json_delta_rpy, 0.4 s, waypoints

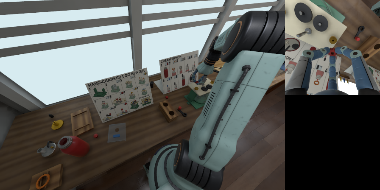R 336 -400 204, 1 1 -100, 1 100 1, 16, tips 0 -16 146, 14 8 146, -13 8 146. Base. Head -25 50. Camera 38 177 666, 58 -27 -76, -42 -91 0

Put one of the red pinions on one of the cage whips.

{"arm": {"position": {"x": -39.7, "y": -62.9, "z": -6.4}, "rotation": {"roll": -0.4, "pitch": 0.2, "yaw": -0.5}, "grip": 0.01, "thumb": {"thumb_x": 0.0, "thumb_y": 7.2, "thumb_z": -3.0}, "index": {"index_x": -9.0, "index_y": -5.1, "index_z": -4.7}, "middle": {"middle_x": 9.6, "middle_y": -4.8, "middle_z": -4.7}}, "base": {"forward": -0.1, "left": -0.1, "turn_left": 0.0}, "head": {"pan": 0.1, "tilt": 0.1}}
